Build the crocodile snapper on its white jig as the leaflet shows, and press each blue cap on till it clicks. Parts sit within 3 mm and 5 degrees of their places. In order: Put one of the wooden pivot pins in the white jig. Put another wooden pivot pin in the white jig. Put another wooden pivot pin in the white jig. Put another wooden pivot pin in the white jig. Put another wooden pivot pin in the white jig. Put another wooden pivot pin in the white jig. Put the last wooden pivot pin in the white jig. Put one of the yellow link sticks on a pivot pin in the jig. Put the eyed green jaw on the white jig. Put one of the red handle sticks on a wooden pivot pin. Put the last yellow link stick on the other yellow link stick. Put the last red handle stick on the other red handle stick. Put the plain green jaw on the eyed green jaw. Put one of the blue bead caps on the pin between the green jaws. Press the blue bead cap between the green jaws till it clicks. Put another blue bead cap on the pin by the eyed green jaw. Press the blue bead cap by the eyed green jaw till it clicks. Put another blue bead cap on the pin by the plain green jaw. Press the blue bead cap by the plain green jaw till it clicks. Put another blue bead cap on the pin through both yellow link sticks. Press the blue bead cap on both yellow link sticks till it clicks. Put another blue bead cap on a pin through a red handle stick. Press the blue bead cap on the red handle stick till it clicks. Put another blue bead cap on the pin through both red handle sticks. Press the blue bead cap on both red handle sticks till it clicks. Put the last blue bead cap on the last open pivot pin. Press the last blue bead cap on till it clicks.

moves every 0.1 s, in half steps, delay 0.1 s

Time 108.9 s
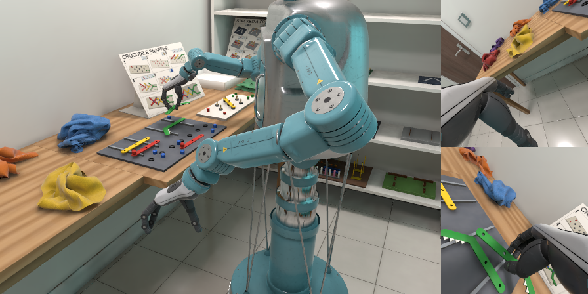C524 R454623626500600500401500516014t515532624i524561625m506562625e546586648 L473637435500600500600500494096t515512623i521394624m504394625e551554397

R570500588500484500500
R570500588500484497500
R570500588500484497500
R570500588500484500500
R572500589500484500500
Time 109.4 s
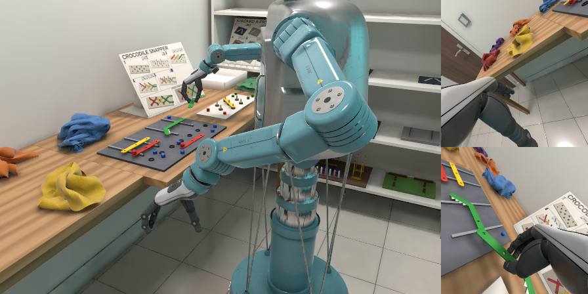C524 R472622649500600499400500501014t516532624i524561625m506561625e568567658 L473637435500600500600500494096t515512623i521394624m504394625e551554397

R572502589501484498500
R572502589501484498500
R572502589501484498500
R572500589501484498500
R570500588501484498500
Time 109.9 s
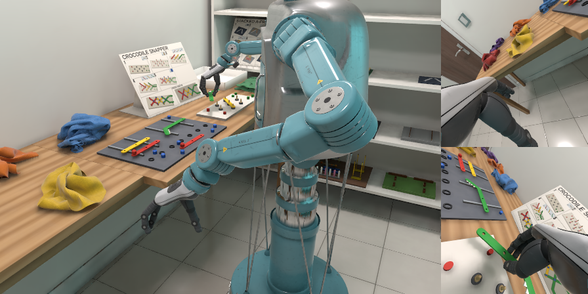C524 R491622672500600499401500487014t516532624i524561625m506561625e581565654 L473637435500600500600500494096t515512623i521394624m504394625e551554397

R570502588501484498500
R570504588501486498500
R569506587501486498500
R565510581501488498500
R557516572501490498500
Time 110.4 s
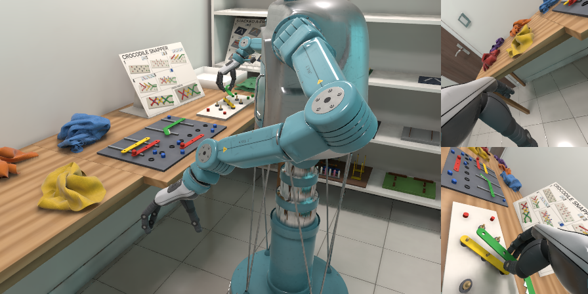C524 R509624695500600499403500474014t516532624i524561625m506561625e580566654 L473637435500600500600500494096t515512623i521394624m504394625e551554397

R547522559501492498500
R533524542501494498500
R520528524
R507522511
R502512504
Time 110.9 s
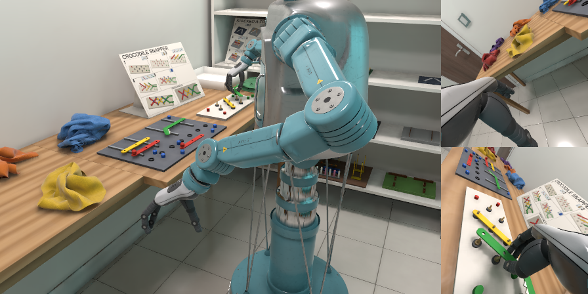C524 R517630705500600499405500470014t516532624i524561625m506561625e574567656 L473637435500600500600500494096t515512623i521394624m504394625e551554397

Rt500508498
hold
hold
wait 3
Rt500508498
hold
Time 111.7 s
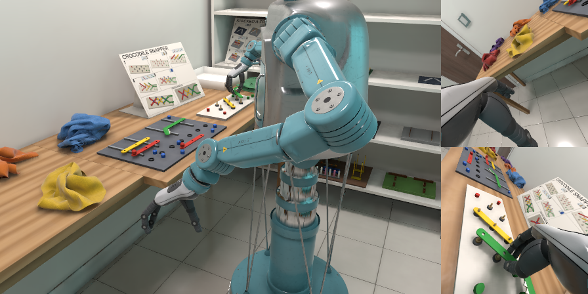C524 R517630705500600500405500470014t516532624i524561625m506561625e574567656 L473637435500600500600500494096t515512623i521394624m504394625e551554397

hold
hold
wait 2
R501504498502500504500
R503506500505500507500
hold
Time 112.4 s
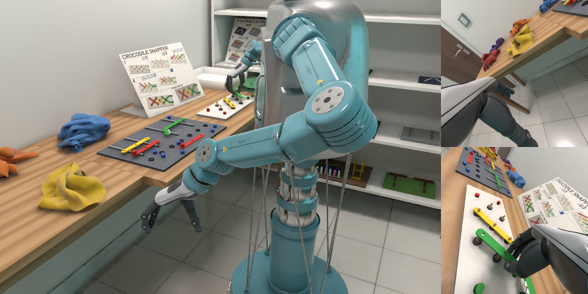C524 R517631705499600501405499470014t515532624i524561625m507561625e575568656 L473637435500600500600500494096t515512623i521394624m504394625e551554397

R500502500503500503500
hold
R500500500
hold
R500502500
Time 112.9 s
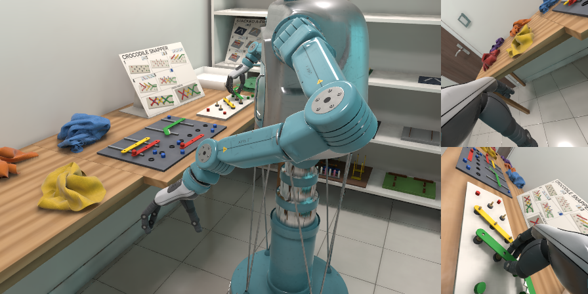C524 R517631705497600503405498470014t515532624i524561625m507561625e576569655 L473637435500600500600500494096t515512623i521394624m504394625e551554397

R500508500498502499500
R500512500
R499516502498500499500
R500518500497500497500
R500516500
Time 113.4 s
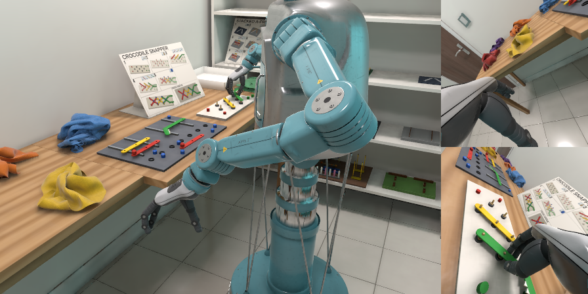C524 R517634705498600501404499471014t515532624i524561625m506561625e574570655 L473637435500600500600500494096t515512623i521394624m504394625e551554397

R500512500
hold
hold
hold
Rt501504499i500498499m500498499
Rt500499500i500499500m500499500
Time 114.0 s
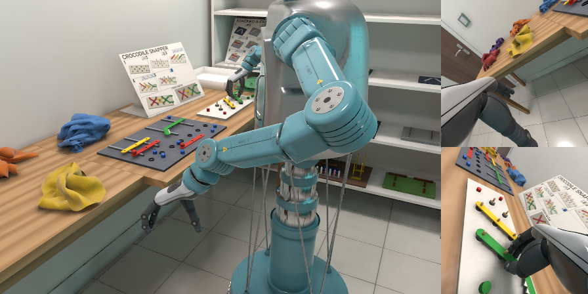C524 R517636705499600501404499471014t515532624i524561625m507561625e573570655 L473637435500600500600500494096t515512623i521394624m504394625e551554397

Ri500501500m500501500
Rt500499500i500502500m500502500
Rt500498500i500503500m500503500
Rt500497500i500503500m500503500
Rt500497500i500504500m500504500
Rt500497500
Rm500502500
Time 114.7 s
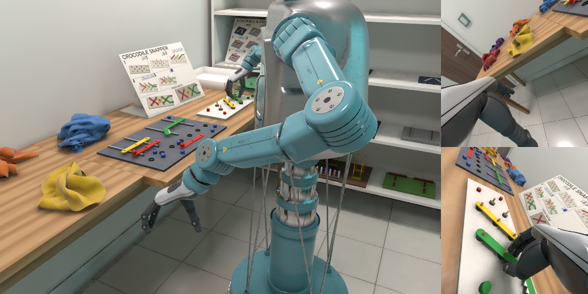C524 R517636705499600501404499471025t515527624i524567625m507567625e573570655 L473637435500600500600500494096t515512623i521394624m504394625e551554397

Ri500501500
R500494500
R500482500
R500464500
R500446500e521474506
R500432500e522468508
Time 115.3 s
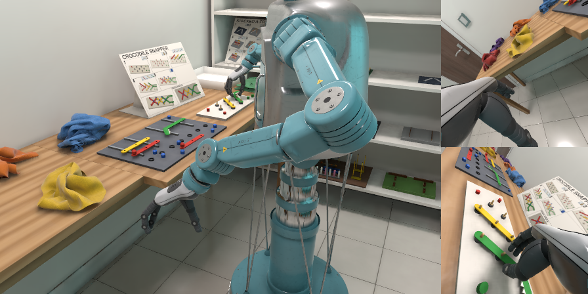C524 R517630705499600501404499471026t515526624i524567625m507567625e576567656 L473637435500600500600500494096t515512623i521394624m504394625e551554397

R500420500 Le504504501
R500418500
R500424500
R500446500
R499474502
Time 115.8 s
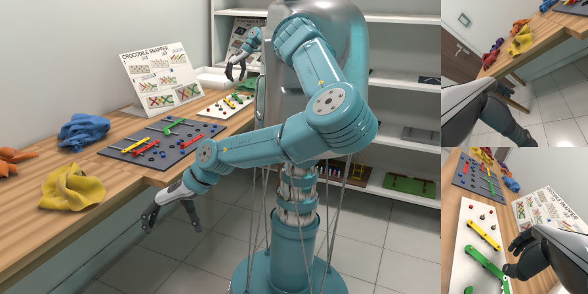C524 R517611705498600501404499471026t515526624i524567625m507567625e580561657 L473637435500600500600500494096t515512623i521394624m504394625e551555397

hold
R500500500
hold
B500501500
B495508500
B488520500
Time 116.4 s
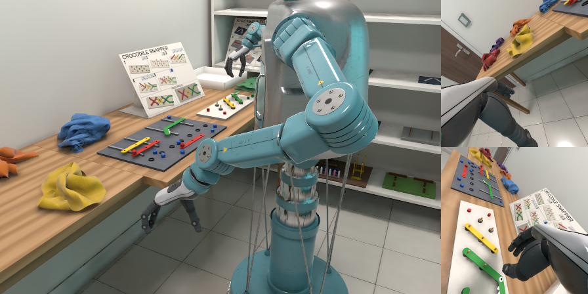C524 R517609705499600501404499471026t515526624i524567625m507567625e581560656 L473636434500600500600500494096t515512623i521394624m504394625e552555396

B480532500
B474541500
B471545500
R500500500 B472544500
B476537500
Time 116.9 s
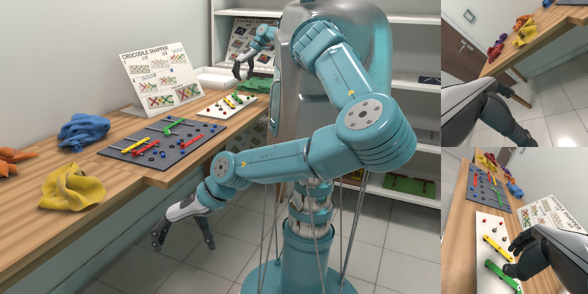C524 R529609684499600501404499471026t515526624i524567625m507567625e593560634 L484637414500600500600500494096t515512623i521394624m504394625e564555374

B483526500
B492513500
hold
hold
L499500502
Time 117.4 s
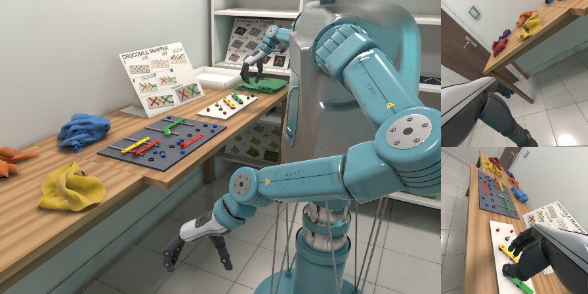C524 R534609674499600501404499471026t515526624i524567625m507567625e597560626 L490637404500600500600500494096t515512623i521394624m504394625e568555366

hold
hold
hold
R494500482
R489500460
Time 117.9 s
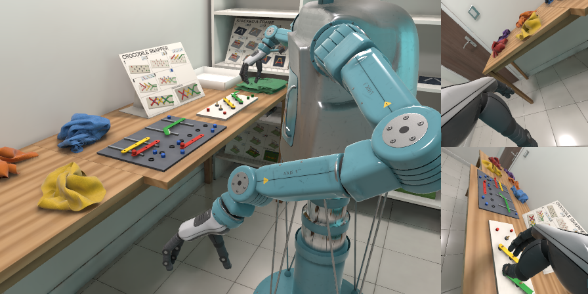C524 R534609674499600501404499471026t515526624i524567625m507567625e597560626 L490637404500600500600500494096t515512623i521394624m504394625e568555366

R481500438
R475502423
R468504410
R464506399e530510478
R460506393e527502483
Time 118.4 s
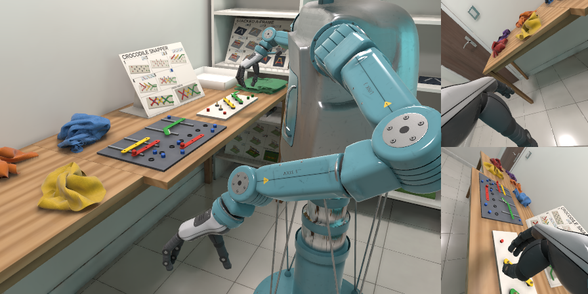C524 R528610655499600501404499471026t515526624i524567625m507567625e606565620 L490637404500600500600500494096t515512623i521394624m504394625e568555366

R459508392
R456510392
R453510395
R449510397
R445510399
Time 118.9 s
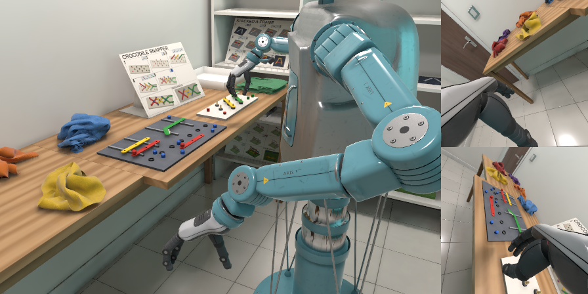C524 R516612627499600501404499471026t515526624i524567625m507567625e607566619 L490637404500600500600500494096t515512623i521394624m504394625e568555366

R443512402499504502500
R439512404499510502500
R435512406499516502500
R431514411499522502500
R433512420499524502500
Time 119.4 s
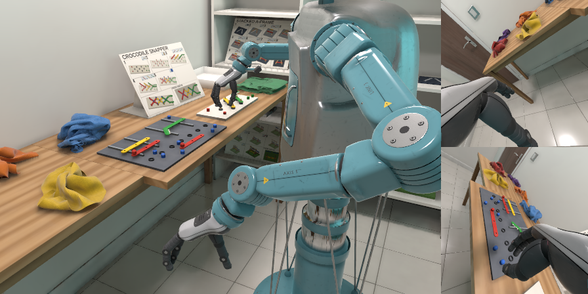C524 R502615604499600501403499477026t515526624i524567625m507567625e596566624 L490637404500600500600500494096t515512623i521394624m504394625e568555366

R436510433499522502500
R437510441499522502500e412556485
R433512440499526502500e411594454
R425512434499526502500e403604432
R416510429499526502500
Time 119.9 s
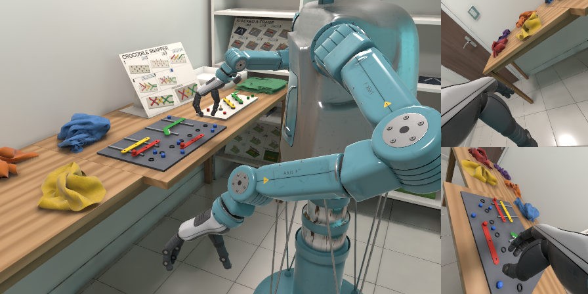C524 R485618586499600501400499499026t515526624i524567625m507567625e572578623 L490637404500600500600500494096t515512623i521394624m504394625e568555366

R410510430500528500500
R408508433500528500500
R405508436500528503500
R404510438500528503500
R405512439500526500500
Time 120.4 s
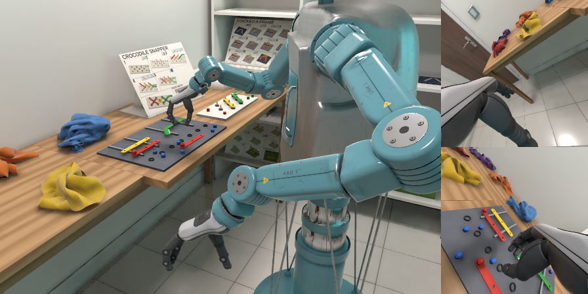C524 R459621566498600501404498526026t515526624i524567625m507567625e539596595 L490637404500600500600500494096t515512623i521394624m504394625e568555366

R407514443500524500500
R412518450500520503500
R425522460500516503500
R440526469500512503500
R460530480499508502500
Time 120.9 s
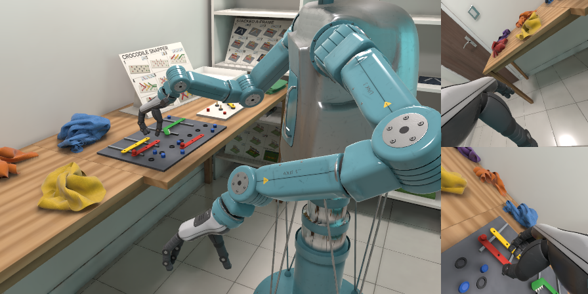C524 R437625552499600502410498544026t515526624i524567625m507567625e521593575 L490637404500600500600500494096t515512623i521394624m504394625e568555366

R478528490499504502500
R491518498
R497508500
R500504503500502500500
hold
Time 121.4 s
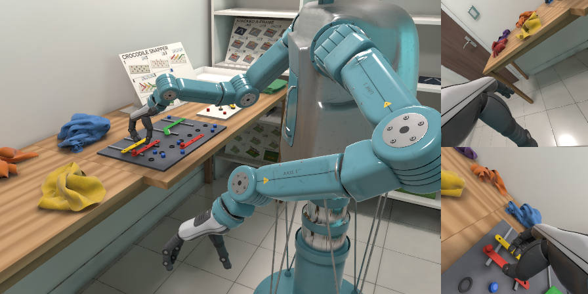C524 R432629550498600501411497546026t515526624i524567625m507567625e520592571 L490637404500600500600500494096t515512623i521394624m504394625e568555366

hold
R500508500498500499500
R499518502497500497500
R499528502
R499532502
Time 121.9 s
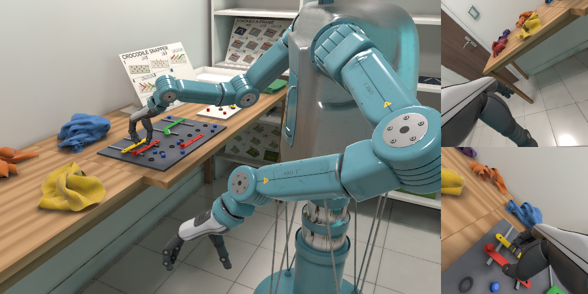C524 R432632550499600500412499547026t515526624i524567625m507567625e520593571 L490637404500600500600500494096t515512623i521394624m504394625e568555366

R500528500
R500520500
R500512500
hold
hold
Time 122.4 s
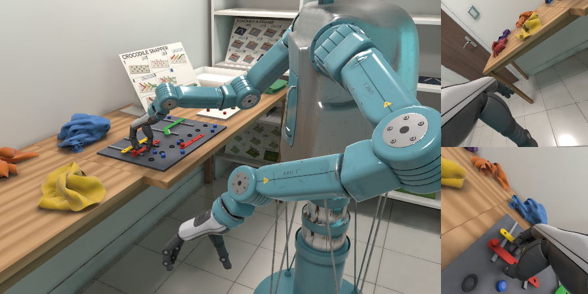C524 R432637551499600500412499547026t515526624i524567625m507567625e521593570 L490637404500600500600500494096t515512623i521394624m504394625e568555366

Rt500501500
Rt500505500i500496500m500495500
hold
Rt500505500i500495500m500495500
Rt500504500i500495500m500495500
Rt500504500i500495500m500495500
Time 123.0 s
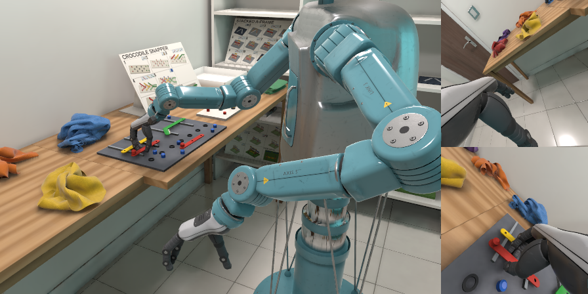C524 R432637550499600500412499547016t515531624i524562625m507562625e521593570 L490637404500600500600500494096t515512623i521394624m504394625e568555366

Rt500501500i499500500m500499500
Rt500505498i499499499m500499499
Rt501509497i499497499m499498498
R500492500m499497498
R500480500i500496499m500496498
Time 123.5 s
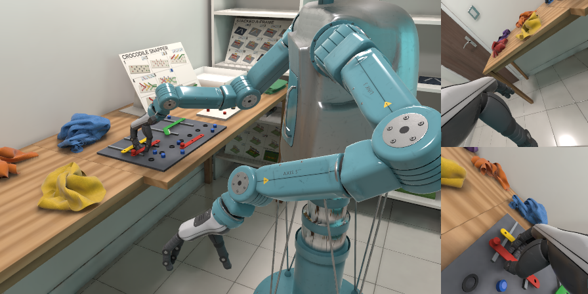C524 R432637550499600500412499547014t515532624i524562625m506561625e521593570 L490637404500600500600500494096t515512623i521394624m504394625e568555366

R503464505e494490513
R508450512501498498500m500496499e497490523
R521446535501494498500
R538456561498490499500 L500500500
R553470584498486499500
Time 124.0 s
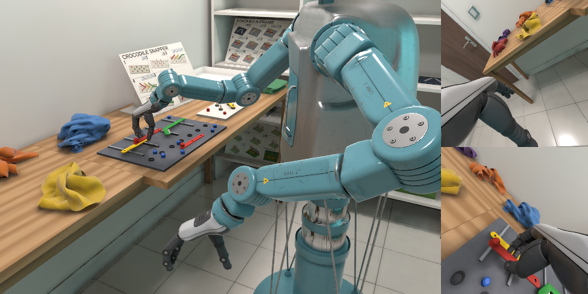C524 R436625557499600500410499543014t515532624i524561625m507561625e523593579 L490637404500600500600500494096t515512623i521394624m504394625e568555366

R558480593500482500500
R560490597501480498500
R562496599500480497500
R562500599498480499500e579478593
R562502599500478500500
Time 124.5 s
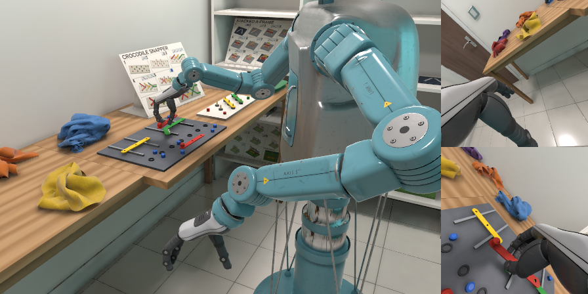C524 R452622583500600500404500527014t515532624i524561625m506561625e542592603 L490637404500600500600500494096t515512623i521394624m504394625e568555366

R562502599500478500500
R561500596498478499500
R561500596498478499500
R562500599500476500500
R562500599500476500500
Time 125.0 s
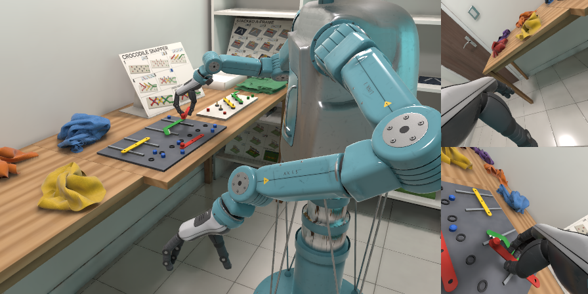C524 R467623605500600500400500508014t515532624i524561625m506561625e559582619 L490637404500600500600500494096t515512623i521394624m504394625e568555366

R560500597501478498500
R560500597500478497500e553432533
R560500597498478499500e549450519
R560500597500478500500e541474507
R561502596500480500500
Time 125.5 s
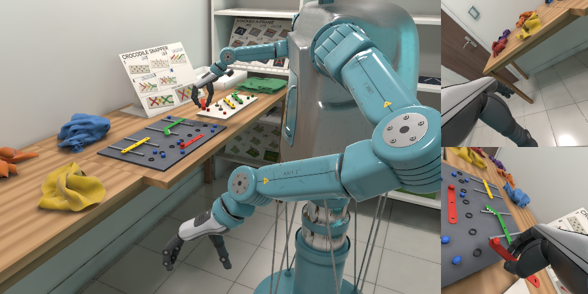C524 R483622631500600500401500488014t515532624i524561625m506561625e576564630 L490637404500600500600500494096t515512623i521394624m504394625e568555366

R561506593501482498500t500507499i499496499
R558512591501482498500
R550518579501484498500
R541522564501488498500
R529526544501492498500
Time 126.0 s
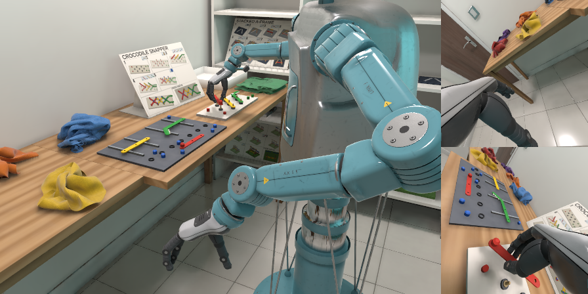C524 R498626656500600500404500472014t515532625i524561625m506561625e580566629 L490637404500600500600500494096t515512623i521394624m504394625e568555366

R515528525
R505522509
hold
R500502500
hold
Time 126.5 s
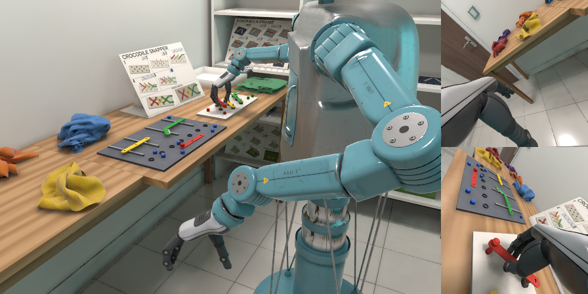C524 R500630659500600500405500470014t515532625i524561625m506561625e578568628 L490637404500600500600500494096t515512623i521394624m504394625e568555366

hold
Rt501507498
hold
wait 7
R500506503496498499500
R500510503493496499500
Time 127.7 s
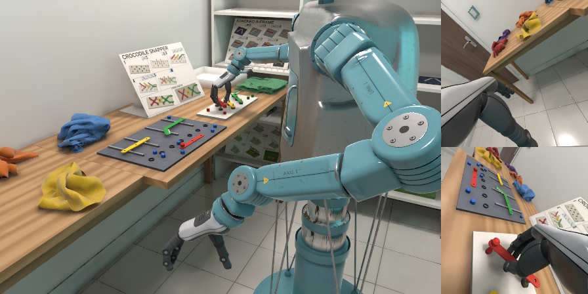C524 R500630659500600500405500470014t515532625i524561625m506561625e577568628 L490637404500600500600500494096t515512623i521394624m504394625e568555366

R499506502494498501500
hold
R500500500
hold
hold
hold
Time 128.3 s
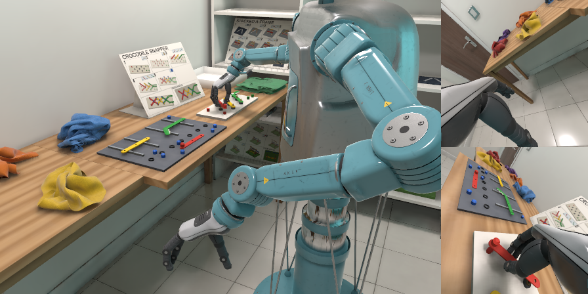C524 R500631659500600497405499469014t515532625i524561625m506561625e575569628 L490637404500600500600500494096t515512623i521394624m504394625e568555366

R500504500
R500510500
R500516500502500501500
R500518500
R500516500502502501500
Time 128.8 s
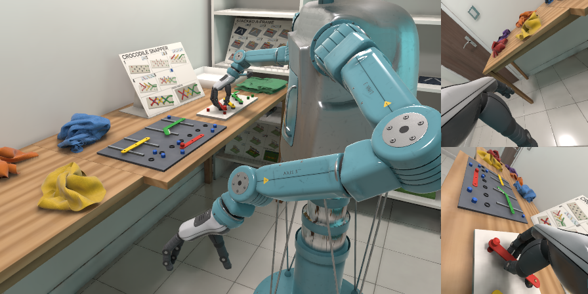C524 R500634659500600497405499469014t515532625i524561625m506561625e575570627 L490637404500600500600500494096t515512623i521394624m504394625e568555366

R500514500
R500508500503500500500
hold
hold
hold
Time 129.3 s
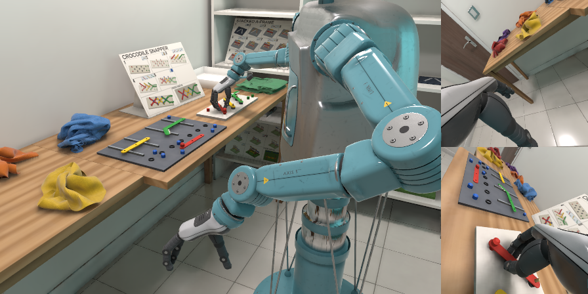C524 R500636659500600499405499469014t515532625i524561625m506561625e575571627 L490637404500600500600500494096t515512623i521394624m504394625e568555366

Rt501505499i500497499m500497499
Rt500502500i500499500m500499500
Rt500499500i500501500m500501500
Rt500499500i500502500
R500502500t500498500i500502500m500502500
Rt500498500i500503500m500503500
Rt500495500i500505500m500505500
hold
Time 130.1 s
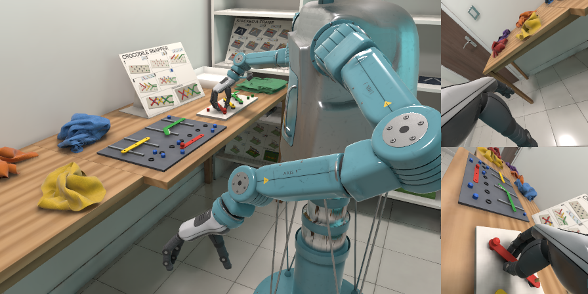C524 R500636659500600499405499469020t515529625i524564626m507564625e575571627 L490637404500600500600500494096t515512623i521394624m504394625e568555366

Rt500498500m500503500
hold
R500498500
R500484500
R498470499
R490456487499502502500
